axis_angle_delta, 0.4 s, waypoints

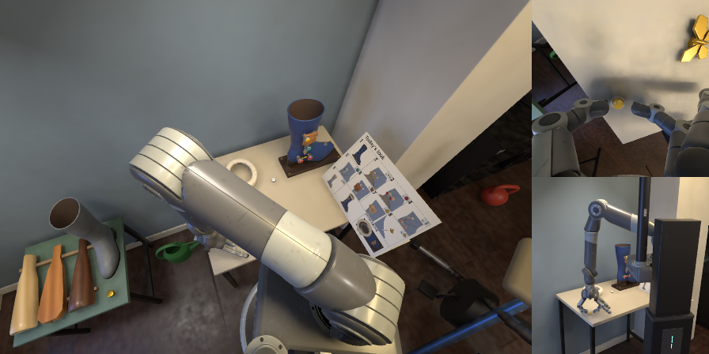R 263 383 18, 0 0 -100, -7 -100 0, 33, tips 0 -30 158, 30 125 157, 0 27 160, -30 124 158. Base. Head 5 59. Camera 8 163 1005, 51 4 -86, 9 -100 0

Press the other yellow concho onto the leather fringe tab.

position: -0.1 0.0 -0.7; rotation: 0.98 -0.15 0.08 0.1; gripper: 3.3; thumb: 0.0 0.0 0.0; index: 0.0 0.0 0.0; middle: 0.0 0.0 0.0; ring: 0.0 0.1 -0.1
base: 0.0 0.0 0.0
